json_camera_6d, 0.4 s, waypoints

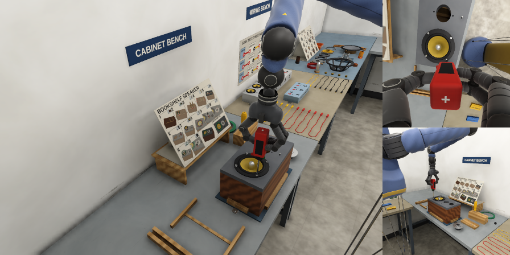R 252 62 871, 5 83 56, 86 25 -45, 35, tips 0 -30 158, 15 28 159, -15 29 159. Base. Camera 890, -6 -83 -56
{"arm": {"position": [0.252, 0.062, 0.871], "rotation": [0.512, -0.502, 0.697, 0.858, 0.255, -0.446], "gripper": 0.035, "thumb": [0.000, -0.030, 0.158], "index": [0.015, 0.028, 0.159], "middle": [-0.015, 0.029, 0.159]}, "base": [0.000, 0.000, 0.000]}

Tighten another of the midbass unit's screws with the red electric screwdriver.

{"arm": {"position": [0.252, 0.058, 0.869], "rotation": [0.472, -0.516, 0.715, 0.880, 0.232, -0.414], "gripper": 0.021, "thumb": [0.000, -0.011, 0.149], "index": [0.015, 0.012, 0.153], "middle": [-0.015, 0.012, 0.154]}, "base": [0.000, 0.000, 0.000]}
